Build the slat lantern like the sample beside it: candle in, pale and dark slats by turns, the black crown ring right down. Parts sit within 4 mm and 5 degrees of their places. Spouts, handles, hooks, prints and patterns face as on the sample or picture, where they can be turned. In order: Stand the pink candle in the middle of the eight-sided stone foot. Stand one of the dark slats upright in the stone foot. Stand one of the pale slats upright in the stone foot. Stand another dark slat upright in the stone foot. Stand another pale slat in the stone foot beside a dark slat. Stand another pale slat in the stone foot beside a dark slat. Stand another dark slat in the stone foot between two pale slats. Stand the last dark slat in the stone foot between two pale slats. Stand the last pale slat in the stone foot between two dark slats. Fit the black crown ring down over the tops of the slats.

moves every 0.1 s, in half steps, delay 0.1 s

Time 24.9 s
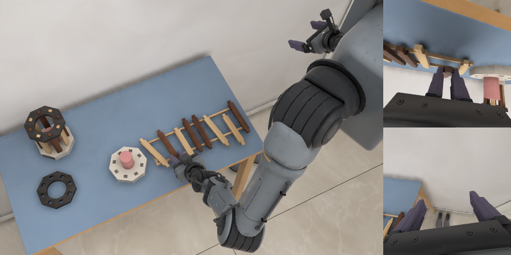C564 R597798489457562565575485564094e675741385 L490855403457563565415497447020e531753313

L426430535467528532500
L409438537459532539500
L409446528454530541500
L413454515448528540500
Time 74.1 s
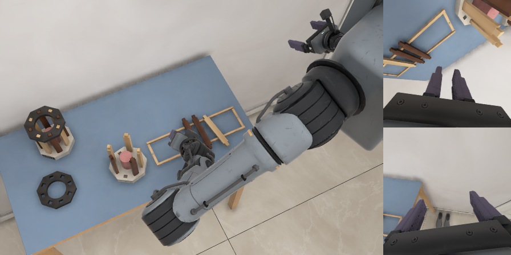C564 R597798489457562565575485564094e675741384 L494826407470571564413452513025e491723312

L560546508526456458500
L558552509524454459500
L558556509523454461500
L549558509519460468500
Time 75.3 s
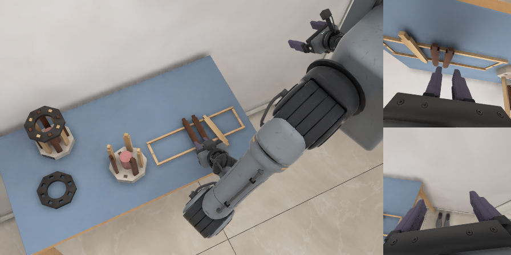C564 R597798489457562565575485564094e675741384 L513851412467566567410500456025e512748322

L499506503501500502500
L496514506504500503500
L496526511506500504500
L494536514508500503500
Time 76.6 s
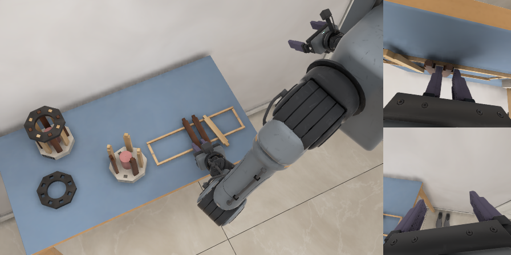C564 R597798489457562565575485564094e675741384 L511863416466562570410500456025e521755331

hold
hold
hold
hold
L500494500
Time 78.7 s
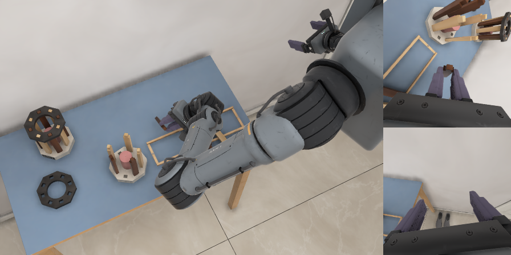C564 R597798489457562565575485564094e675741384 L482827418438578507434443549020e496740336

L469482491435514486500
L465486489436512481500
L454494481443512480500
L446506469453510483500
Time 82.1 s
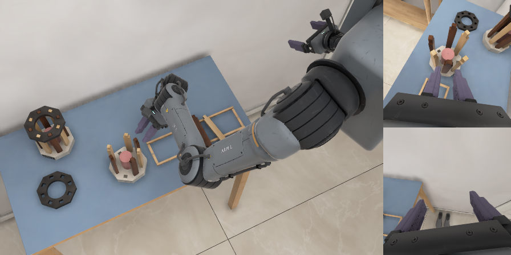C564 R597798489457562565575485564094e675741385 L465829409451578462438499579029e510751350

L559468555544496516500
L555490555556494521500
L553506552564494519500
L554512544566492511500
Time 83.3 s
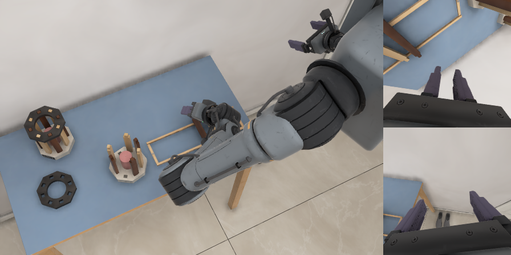C564 R597798489457563565575485564094e675741385 L503831430451572550418442503029e499742337

L561538456546474454500
L560544441542472454500
L553550442536474457500
L537556459528478466500e539520485
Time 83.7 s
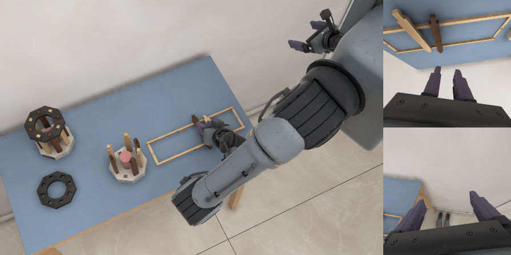C564 R597798489457563565575485564094e675741384 L516839421462566565407478469029e507746327

L520552478518486478500
L508540498508494489500
L499526503
L497510504
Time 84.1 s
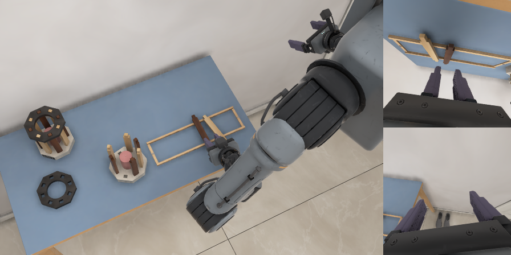C564 R597798489457562565575485564094e675741384 L522850415466562571410500457029e515751326

hold
hold
L499506503
L496516506
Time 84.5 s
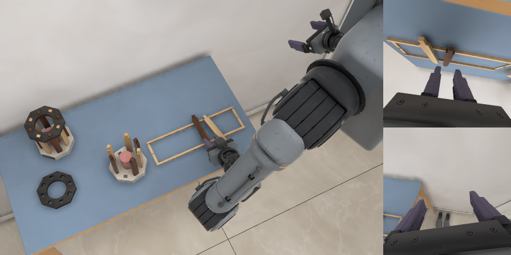C564 R597798489457562565575485564094e675741384 L521851415467562571410500457029e515751326

L495528512
L494538514
L496542513
L496538511
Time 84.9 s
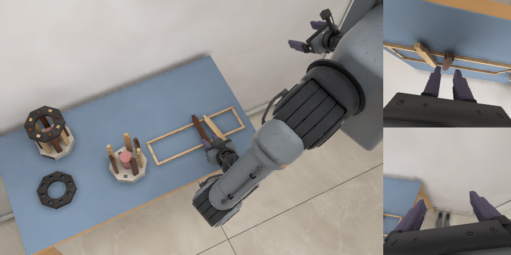C564 R597798489457562565575485564094e675741384 L520857417466562571410500457029e519754330

L496526506
L497514504
L498506501
hold
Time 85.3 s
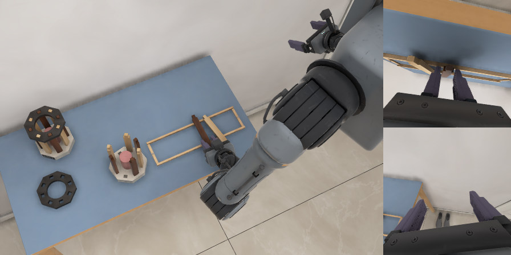C564 R597798489457562565575485564094e675741384 L519863419466562571410500457029e523757335

hold
L498500501500500500471
hold
L500500500
hold
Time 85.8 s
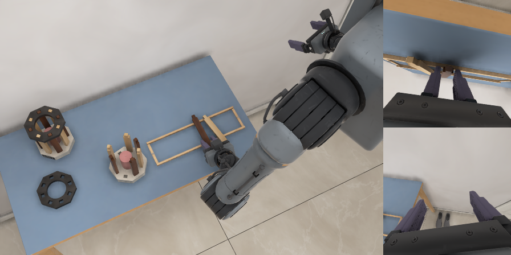C564 R597798489457562565575485564094e675741384 L519863419467562571410500457029e523757335

hold
hold
L500498500
L500488500
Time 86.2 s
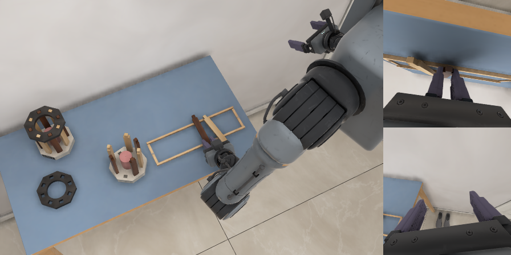C564 R597798489457562565575485564094e675741384 L519863419467562571410500457020e523757335

L497476499e477488489
L496452500499500503500e461478480
L489430501495504507500e449466470
L474412497485510519500e438454466
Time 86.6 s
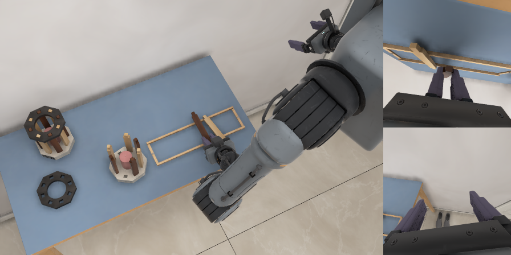C564 R597798489457562565575485564094e675741384 L519855419466563570409498458020e518754332

L456402498475516531500e432448472
L445398497466520540500e434446480
L436396499463524546500e439446486
L434398498461526547500e446446491
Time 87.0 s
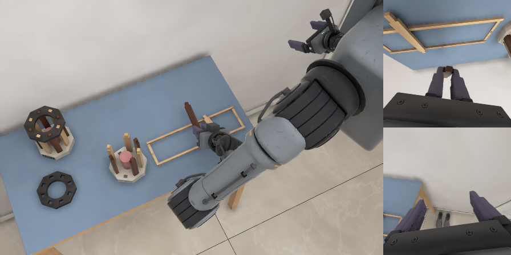C564 R597798489457562565575485564094e675741385 L509834418458567561409468473020e504743326

L433402496458528546500e450446494
L431410497457532544500e453444495
L431420497457534540500
L431432497456536538500
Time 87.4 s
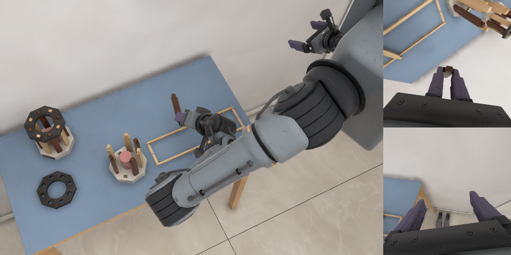C564 R597798489457562565575485564094e675741385 L494813417448569550424436509020e492731324

L431442497455538534500
L432452499455540532500
L432462499455542530500
L434474498456544529500
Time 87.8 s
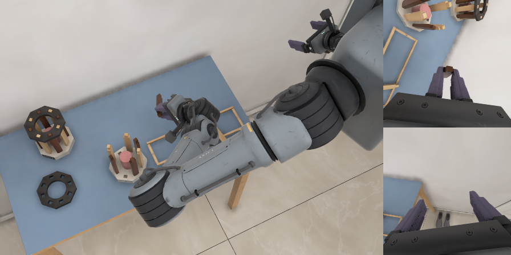C564 R597798489457562565575485564094e675741385 L479801417443571542451430552020e485718321

L435484500459548525500
L435496500460550523500
L436506499462552522500
L436518499464552523500
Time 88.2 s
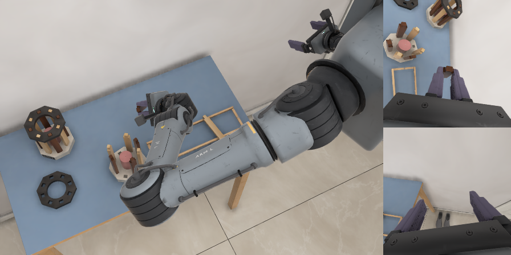C564 R597798489457562565575485564094e675741385 L464798417444573540490446583020e482710319

L437528500466554522500
L438538502468556521500e489488519
L437546500470558520500
L439556499471560519500
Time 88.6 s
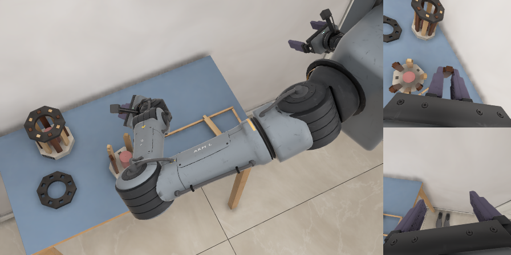C564 R597798489457562565575485564094e675741384 L450805417450575544534471589020e479707322

L445564497473558518500
L459570485476554519500
L477570472480548517500
L505560457488530511500
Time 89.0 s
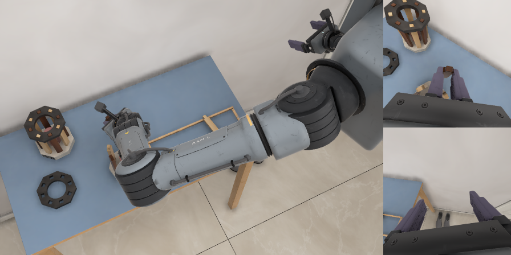C564 R597798489457562565575485564094e675741385 L439820415459578548572495569020e478709329

L525544452494512505500
L527530460498504501500
L517516476
L508506489
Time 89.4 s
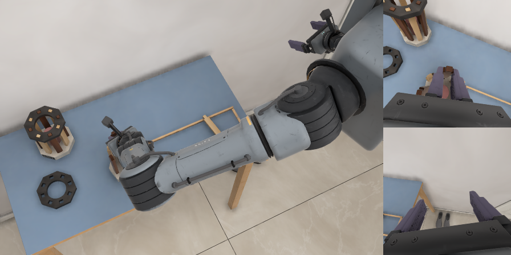C564 R597798489457563565575485564094e675741385 L443828406462578549579500562020e480713327

hold
hold
hold
L497506504
L496512504
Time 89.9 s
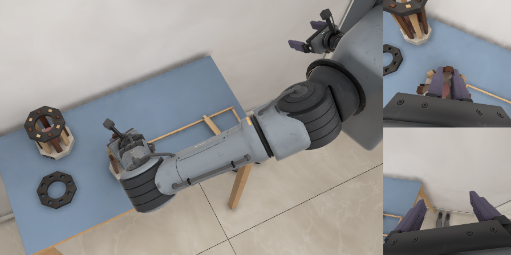C564 R597798489457562565575485564094e675741385 L444829405462578549579500562020e480713327

L497518504
L498518501
L498518501
L498518501
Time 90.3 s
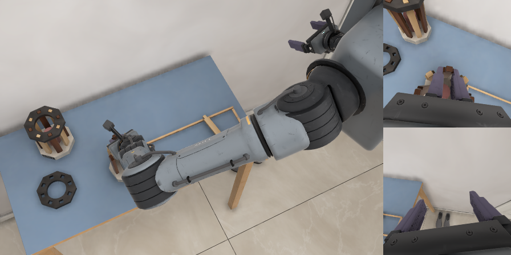C564 R597798489457562565575485564094e675741385 L443833406462578549579500562020e481716329

L500516500
L500512500
L500508500
hold
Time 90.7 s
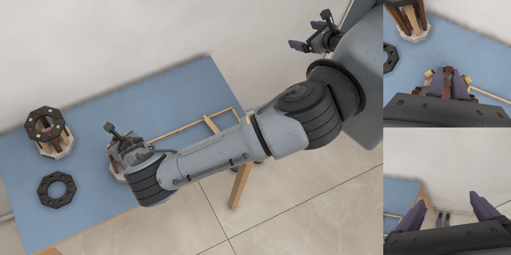C564 R597798489457562565575485564094e675741385 L443836406462578549579499562020e482718331

hold
L502504499498500501510
L502504499497500499505
hold
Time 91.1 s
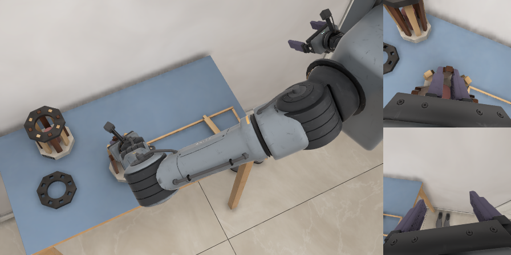C564 R597798489457562565575485564094e675741385 L443836406461578549579500562020e482718331

L501504497
L501504497500500500500
hold
L500498500
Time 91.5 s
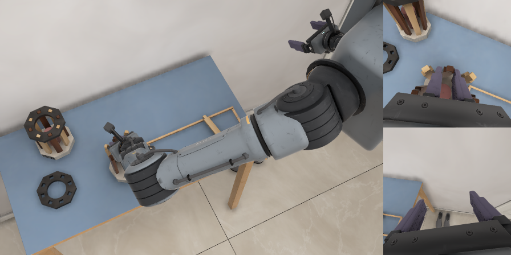C564 R597798489457562565575485564094e675741385 L443836406462578549578500562025e482718331

L503490496
L507478492e491478487
L513458482
L520442478502498499500
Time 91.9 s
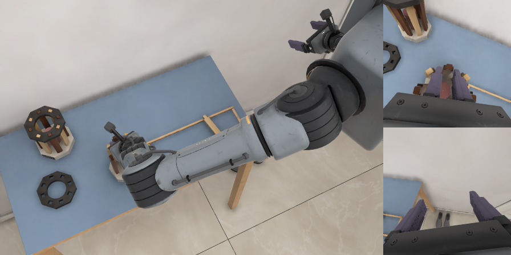C564 R597798489457562565575485564094e675741385 L444833405462578549578500562025e481716330

L535436485507488492500
L549440500514476484500
L558466522522464478500
L561494541528454470500
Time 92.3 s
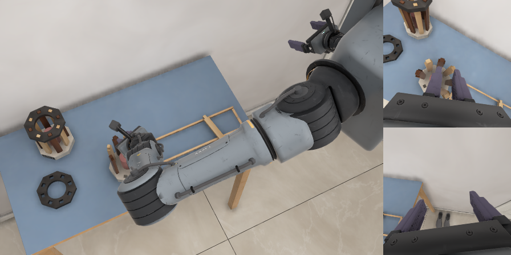C564 R597798489457562565575485564094e675741384 L453819403461578550569489571025e481707319

L564506551530450467500
L561508550531448469500
L562512543531450469500
L563514540530450467500e511538521
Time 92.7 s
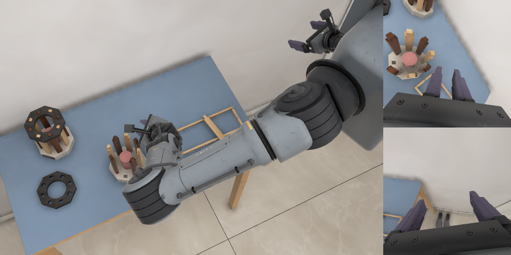C564 R597798489457562565575485564094e675741384 L466821413460575553532458585025e482713321

L563514535532450466500e515540521
L564514533532452466500
L566516525532452466500
L565516521532452466500
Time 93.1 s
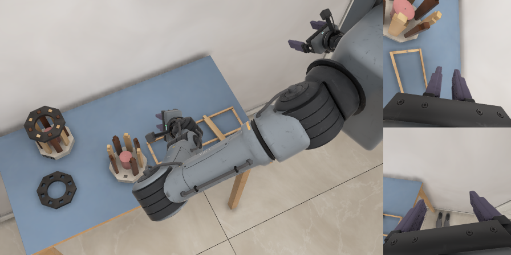C564 R597798489457562565575485564094e675741385 L480824421459573555486435575025e486722325

L565518517532454466500
L567520513532454466500
L569522508531454464500
L570522505533454463500e541548506
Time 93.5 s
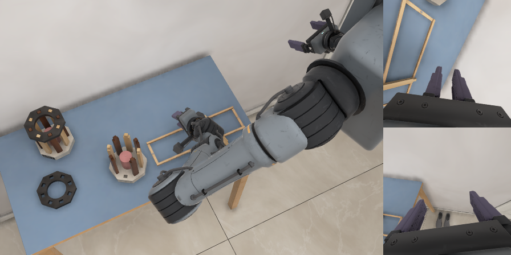C564 R597798489457562565575485564094e675741385 L495828424458570558445430545025e494734326

L568522501533454463500
L570524496533456463500
L571526491533456463500
L572528488533456463500
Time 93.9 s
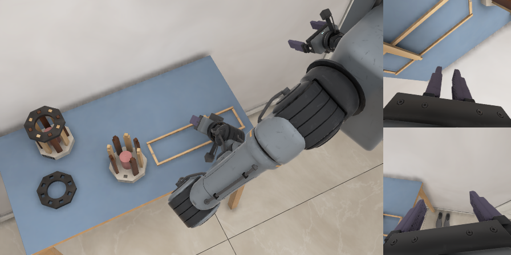C564 R597798489457562565575485564094e675741384 L511833424457567560417444504025e504744327

L572528483532456461500
L572528479532458461500
L571530477533458463500e566530493
L568532479531460464500
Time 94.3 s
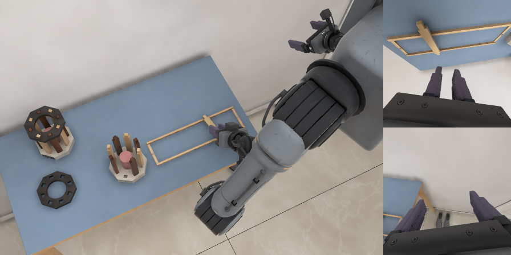C564 R597798489457563565575485564094e675741384 L527840420456565562410474464025e519753325

L554540486526468471500
L533548494519478479500
L513540503510488488500
L500526504
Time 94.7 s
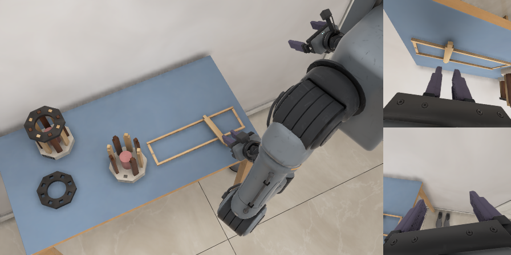C564 R597798489457563565575485564094e675741384 L537849417455562564418499443025e533758325

L497514504
hold
hold
hold
L498506501500500500507
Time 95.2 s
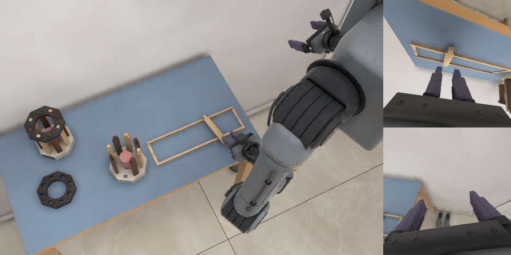C564 R597798489457562565575485564094e675741384 L537851418455562564418500442025e535760327

L496514504
L494526510
L493536513
L492538511
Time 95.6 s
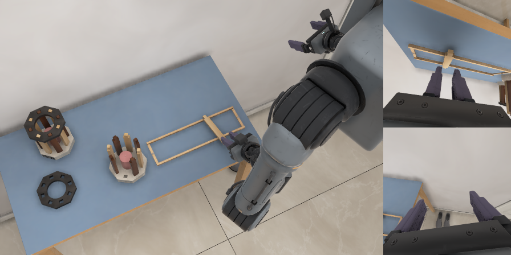C564 R597798489457562565575485564094e675741384 L536855419455562564418500442025e536760329

L492536511
L493528508
L497518504
L500510500
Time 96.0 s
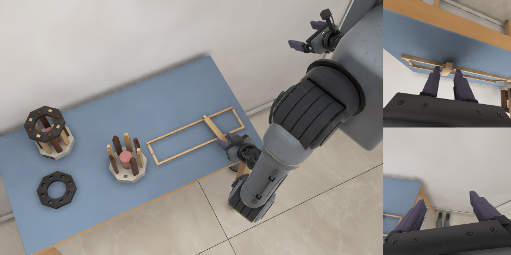C564 R597798489457562565575485564094e675741384 L534862421455562564418500442032e540762335

hold
hold
hold
L500500500500500500468
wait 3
